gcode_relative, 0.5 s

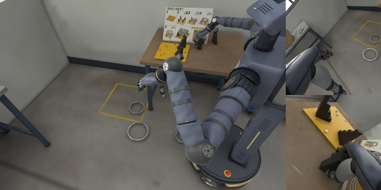R 505 -545 764, 0 0 -100, 83 56 0, 23, tips 15 26 125, 21 64 126, 4 64 126, -13 63 122, -28 63 109. L 407 373 1023, 0 0 -100, -100 0 0, 96, tips 15 12 123, 21 -106 124, 4 -106 125, -13 -107 122, -28 -104 102. Base. Camera 71 867 1624, 44 -54 -72, -82 -56 -8

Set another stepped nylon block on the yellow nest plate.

T1 G91 G1 X1.6 Y1.2 Z59.1 A0.0 B0.1 C-0.5 S5.3
T1 M100 (thumb) 1.7 19.2 -8.9
T1 M100 (index) -0.1 -11.0 -4.9
T1 M100 (middle) -0.3 -7.5 -2.9
T1 M100 (ring) 0.6 -4.0 -0.9
T1 M100 (little) -0.1 -1.1 0.0
